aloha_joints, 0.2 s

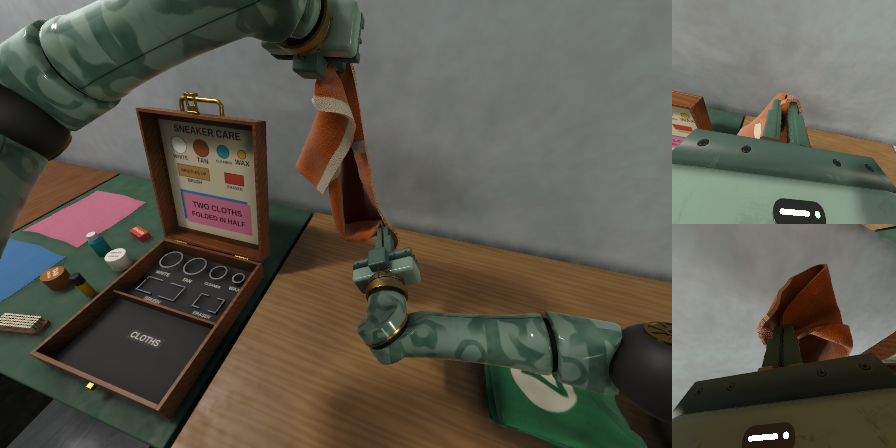R joints 76 8 -107 93 1 -98 -69, 578 52 213, 98 20 4, -15 87 -47, 3. L joints 113 39 -74 109 82 -103 99, 601 166 515, 90 0 -43, 1 -100 1, 9. Torso joints 326. Base. Head 17 40. Camera 152 25 591, 73 23 -65, 29 -96 0
[1.964, 0.682, -1.296, 1.895, 1.425, -1.801, 1.720, 0.08, 1.334, 0.146, -1.876, 1.625, 0.026, -1.711, -1.208, 0.02, 0.326, 0.000, 0.000, 0.000, 0.299, 0.701]

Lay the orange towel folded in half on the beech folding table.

[1.921, 0.732, -1.298, 1.925, 1.408, -1.769, 1.697, 0.04, 1.320, 0.192, -1.786, 1.715, 0.086, -1.764, -1.140, 0.00, 0.325, 0.000, 0.000, 0.000, 0.299, 0.701]
